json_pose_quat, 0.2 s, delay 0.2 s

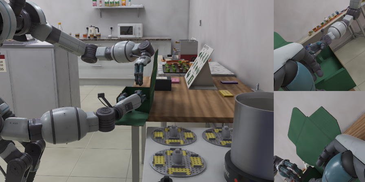R 700 -94 135, -9 100 -1, 98 9 20, 36, tips 29 33 153, 30 90 154, 7 90 154. L 735 145 152, -3 -34 -94, 10 93 -34, 32, tips 21 -32 153, 30 -84 155, 6 -84 154. Base. Camera 798 -1400 492, -5 97 -25, 100 5 -1
{"right": {"position": [0.700, -0.094, 0.135], "rotation": [0.468, -0.425, -0.570, -0.525], "gripper": 0.036, "thumb": [0.029, 0.033, 0.153], "index": [0.030, 0.090, 0.154], "middle": [0.007, 0.090, 0.154]}, "left": {"position": [0.735, 0.145, 0.152], "rotation": [0.006, -0.052, -0.984, 0.173], "gripper": 0.032, "thumb": [0.021, -0.032, 0.153], "index": [0.030, -0.084, 0.155], "middle": [0.006, -0.084, 0.154]}, "base": [0.000, 0.000, 0.000]}

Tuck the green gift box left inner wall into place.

{"right": {"position": [0.700, -0.094, 0.125], "rotation": [0.473, -0.425, -0.564, -0.527], "gripper": 0.043, "thumb": [0.021, 0.026, 0.153], "index": [0.030, 0.089, 0.154], "middle": [0.006, 0.089, 0.154]}, "left": {"position": [0.736, 0.147, 0.123], "rotation": [0.007, -0.048, -0.977, 0.208], "thumb": [0.021, -0.031, 0.152], "middle": [0.006, -0.083, 0.153]}}
